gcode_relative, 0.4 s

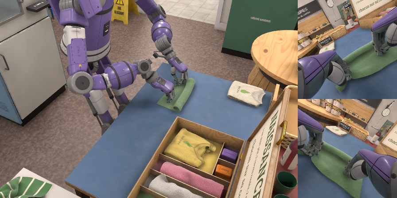R 421 -61 819, 9 16 -98, 99 9 10, 0, tips 14 64 115, 22 52 125, 3 52 124, -13 56 121. L 422 73 817, 10 -16 -98, -99 8 -11, 0, tips 17 -44 122, 21 -56 126, 4 -56 124, -13 -51 121. Base. Camera 787 -1004 1699, -33 67 -66, 89 45 0

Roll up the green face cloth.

T1 G91 G1 X-4.1 Y-0.2 Z8.2 A0.0 B0.0 C0.0 S13.4
T1 M100 (thumb) 0.3 -5.6 0.3
T1 M100 (index) 0.5 3.3 -0.5
T1 M100 (middle) 0.0 3.8 -0.4
T1 M100 (ring) 0.4 2.8 -0.3
T2 M100 (thumb) -0.1 -1.4 -0.5
T2 M100 (index) -0.4 1.9 -0.4
T2 M100 (ring) 0.2 1.7 -0.5
